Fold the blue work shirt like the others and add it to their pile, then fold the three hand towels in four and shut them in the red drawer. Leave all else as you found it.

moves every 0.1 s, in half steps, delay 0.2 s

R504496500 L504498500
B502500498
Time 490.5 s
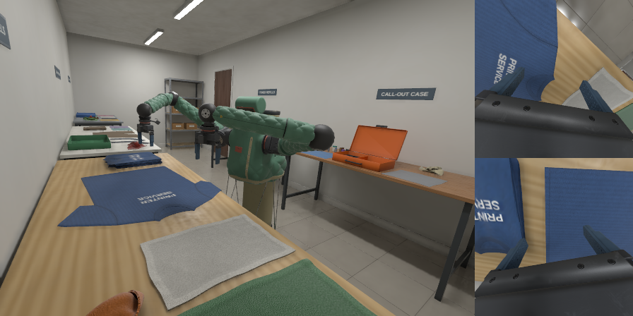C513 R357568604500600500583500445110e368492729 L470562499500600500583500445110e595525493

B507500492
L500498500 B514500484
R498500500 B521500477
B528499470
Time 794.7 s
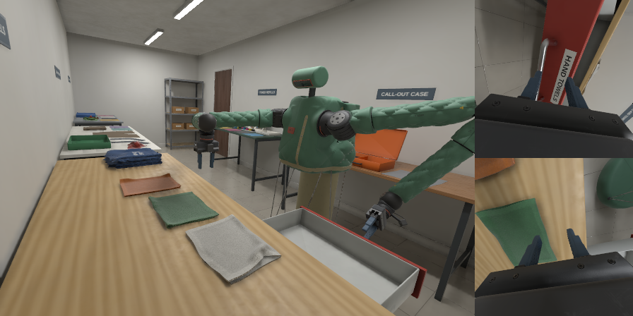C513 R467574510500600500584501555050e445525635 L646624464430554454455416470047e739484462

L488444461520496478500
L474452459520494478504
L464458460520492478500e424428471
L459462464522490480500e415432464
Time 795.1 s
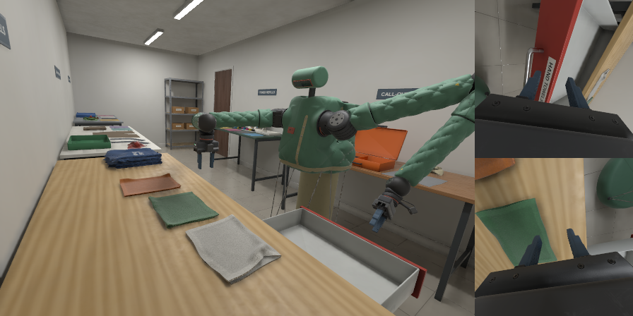C513 R467574510500600500584500555050e445526634 L647612455442571461442430458050e739461473

L461464466520490482500e407436463
L463464470518490484500e397436462
L462466472518490484500e387436463
L460466474518488484503e373434466
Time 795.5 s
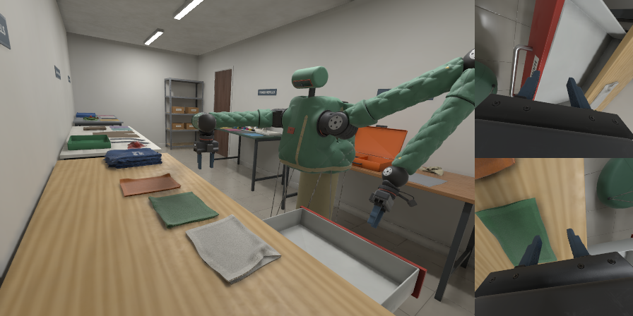C513 R467574510500600500584500555050e445525634 L638603446458586471435449444054e722445468

L454468476517484486500e362438469
L452472481515478489500e358444472
L449474489515474491500e353450480
L448474493513472491500e348454488
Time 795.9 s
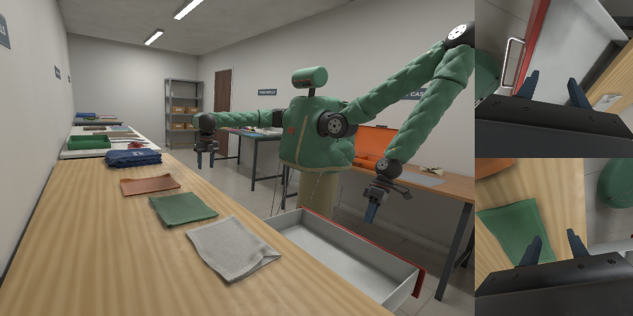C513 R467574510500600500584500555050e445525634 L630597441469593478436463433057e697431463

L446474495513472491500
L448476495513472491500
L454480496511474493500e363472507
L466484497506480497500e423490503
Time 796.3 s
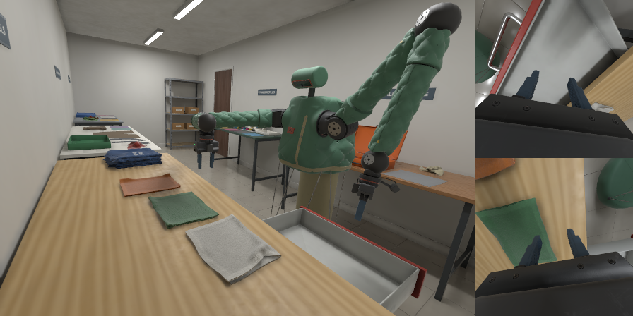C513 R467574510500600500584500555050e445525635 L618592438481597483450476417057e668419462

L480488498504488498500e470500497
L488490501504492498500e483504492
L488490501504490498500e481504492
L484490502502490498500e473504493
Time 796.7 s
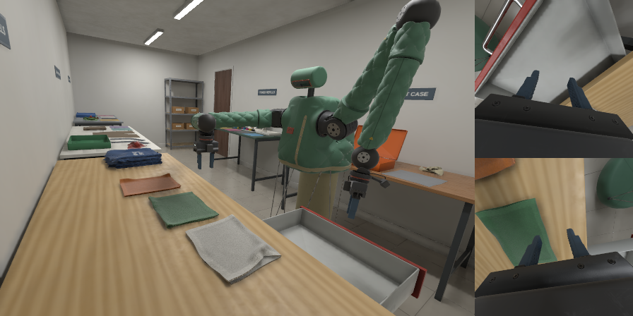C513 R467574510500600500584500555050e445525634 L611590437486598486460481410057e653415464

L482492502502490498500e466504495
L470488501507484495500e506516482
L458482500511476493500e560540463
L450478499513472493500e595562449
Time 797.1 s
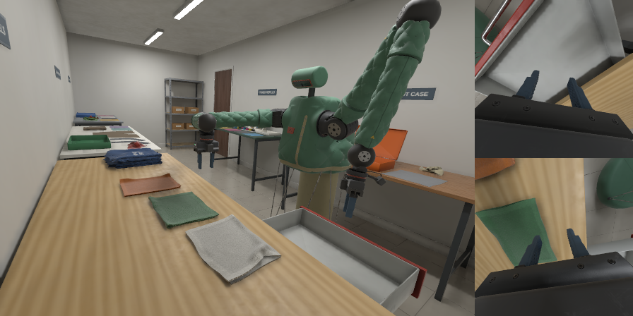C513 R467574510500600500584500555050e445525635 L607588436489599488467485407057e652415464

L450476497513472493500e584572446
L452478499513474493500e557570447
L454480500511476493500e533562453
L466484499507482495500e509544465
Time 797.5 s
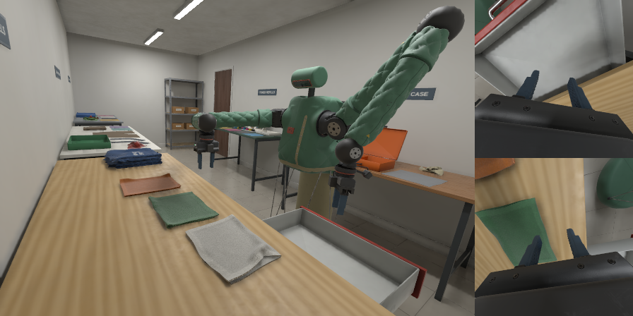C513 R467574510499600500584501555050e445525634 L596584435496600496486495401057e667423458

L480488502502490496500e494526477
L492492503500494500500e489514485
Le489512487
L502498502
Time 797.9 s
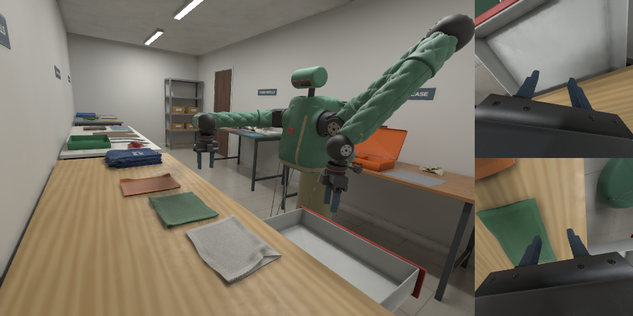C513 R467574510500600500584500555050e445525635 L590582435500600500497500400057e672431453

hold
hold
hold
hold
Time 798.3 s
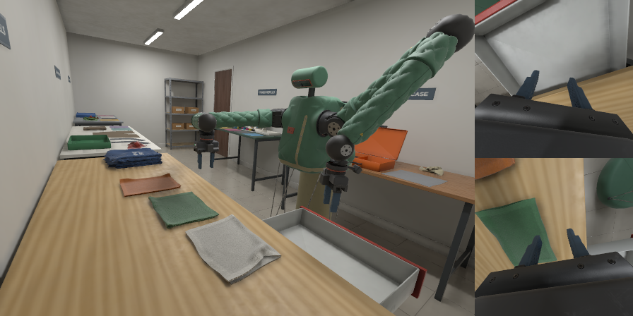C513 R467574510500600500584501555050e445525635 L590582435500600500498500400057e672431452

L502494502
L504494500
L506494499
L506494499
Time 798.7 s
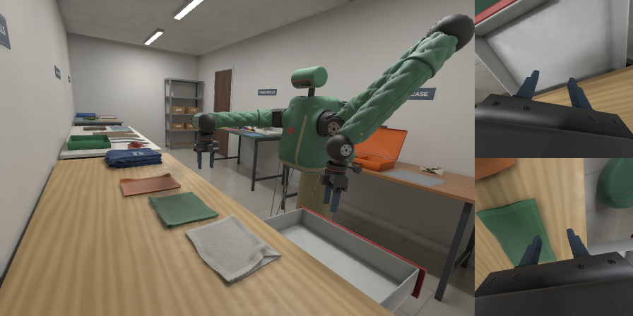C513 R467574510500600500584500555050e445525635 L590582435500600500498500400057e672431452

L506494497
L509492495500498502500
L509492493e515520489
L511492493500498502500e517522490
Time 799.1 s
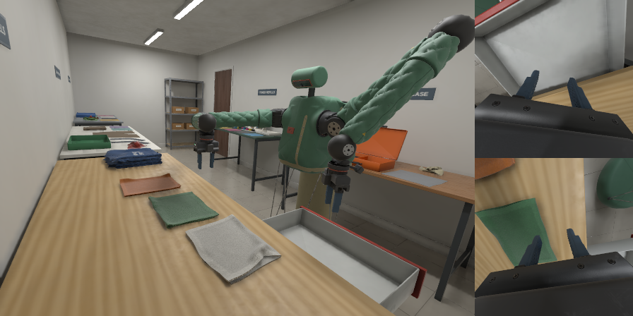C513 R467574510500600500584500555050e445525635 L591581434500600500498500400057e674431453

L515492491500498502500e517520490
L515490489500496502500e521520490
L515490489e521522490
L517492490500496502500e523524490
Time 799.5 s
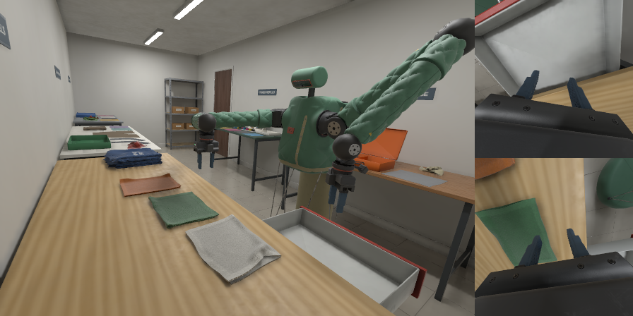C513 R467574510500600500584500555050e445525635 L593580432498600500499500400057e680433453

L517490490e527524491
L519490488500496502500e529526491
L519492488500496502500e531530491
L519494488500496504500e533532491
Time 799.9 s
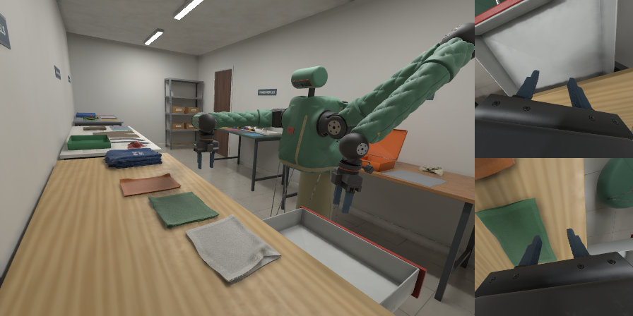C513 R467574510500600500584500555050e445525635 L597579429496600500502500400057e687436454

L519496490500498504500e535534489
L519496490500498504500e535536489
L521496490502496504500e535540491
L519498492e537544489
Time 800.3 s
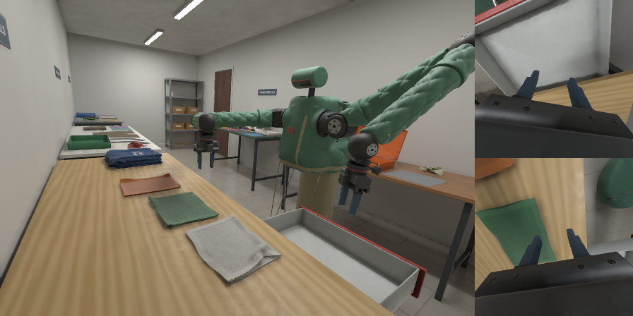C513 R467574510500600500584500555050e445525635 L600578426494600500505501400057e696440454

L517500494502498504500e537550487
L517502494504498504500e535550487
L515502493504498504500e535554487
L513504493504498504500e535558487
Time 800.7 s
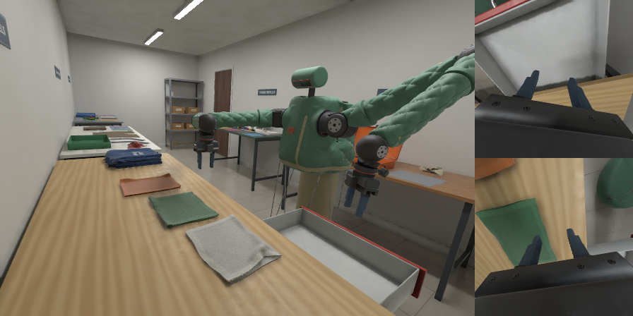C513 R467574510500600500584500555050e445525635 L604579423491600502507502400057e706447455

L513506495504498504500e534562485
L510508497504500504500e532562485
L506510501504500504500e532566485
L502512502504500504500e526570482
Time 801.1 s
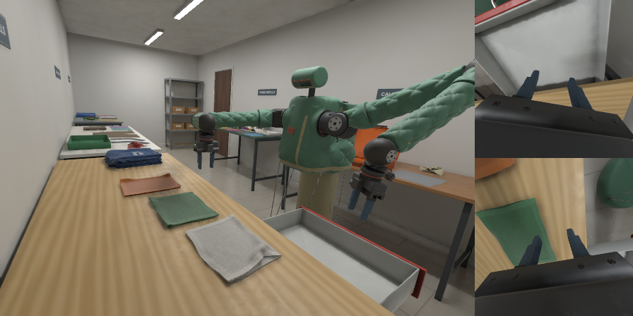C513 R467574510500600500584500555050e445525635 L607580421487599505508506400057e714456455

L500512502504502504500e524574482
L496512502504504504500e524574482
L492514503504504504500e518578480
L489514505504504504500e512578479
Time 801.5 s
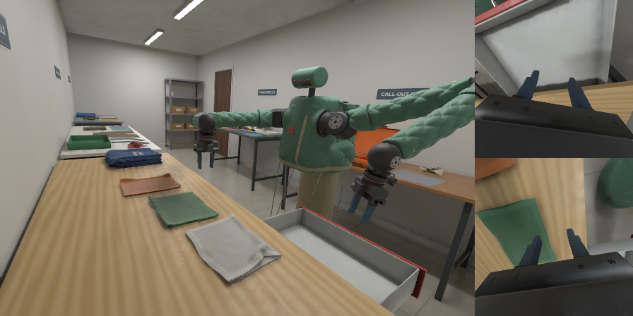C513 R467574510500600500584500555050e445525635 L607584421484598508507509401057e721467454

L485516509506504505500e510576479
L481514510506506505500e500578476
L477514510504506504500e498578476
L475514510504508504500e494578475
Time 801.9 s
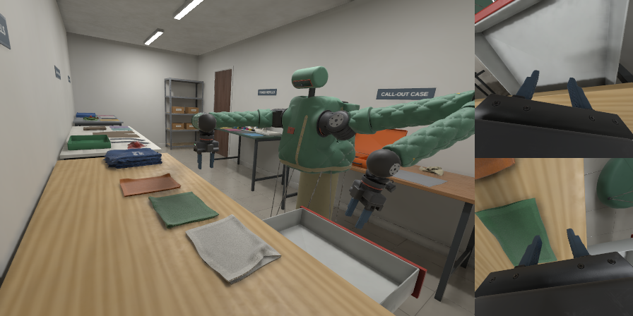C513 R467574510500600500584500555050e445525635 L605588422481597512503513401057e725480451

L469512511504508504500e487578473
L467510513504508504500e481576472
L465510513504510504500e480572474
L460508514504512504500e471570471
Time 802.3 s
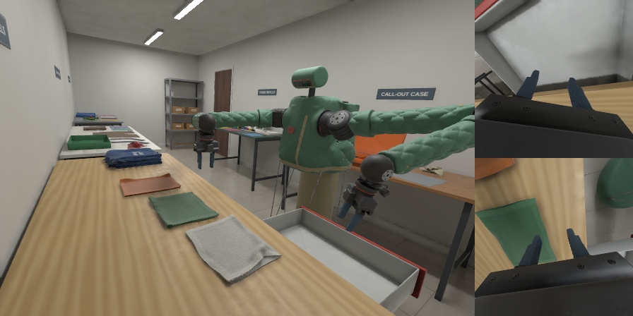C513 R467574510500600500584500555050e445525635 L598591424479596516497516401057e726493448

L456506516502512502500e465566469
L454502516502512502500e463560468
L454502516502512502500e461558468
L452500516500514502500
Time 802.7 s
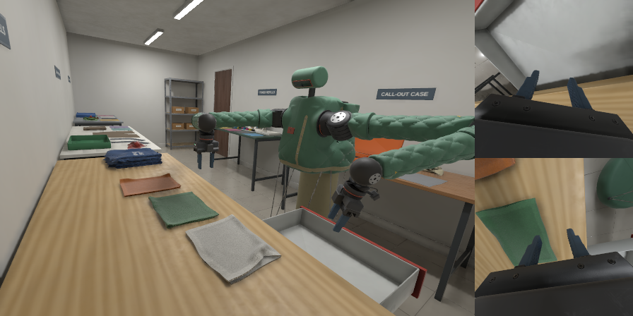C513 R467574510500600500584501555050e445525635 L590593426478595520488518402057e722506443

L450498517500514502500
L448496519500514502500
L448492519498514502500
Re501504488 L446490519498516502500e443534470
